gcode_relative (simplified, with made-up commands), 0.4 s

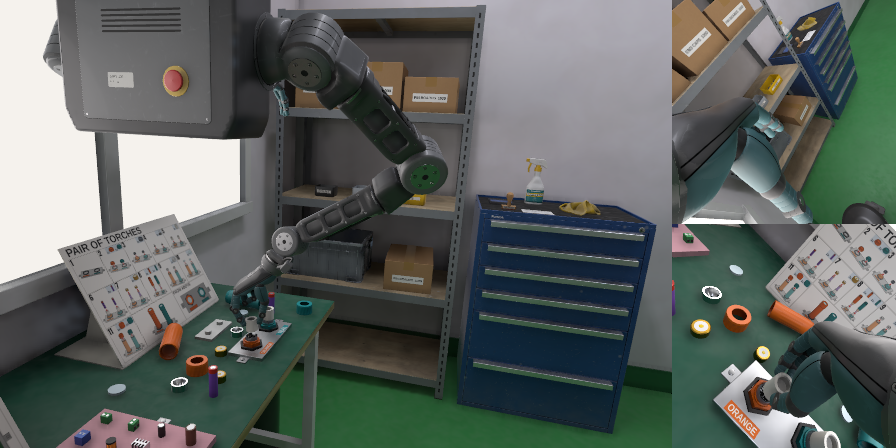R 186 -64 80, 4 -6 -100, -26 96 -7, 21, tips 15 28 124, 24 65 125, 6 65 125, -10 44 55. L 680 99 589, 0 1 -100, -82 58 0, 96, tips 15 12 123, 21 -106 124, 4 -106 125, -13 -107 122. Base. Camera -742 -505 563, 94 24 -22, 26 -97 4

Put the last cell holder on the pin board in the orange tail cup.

T1 G91 G1 X-0.2 Y-0.5 Z-8.5 A0.0 B0.0 C0.0 S6.3
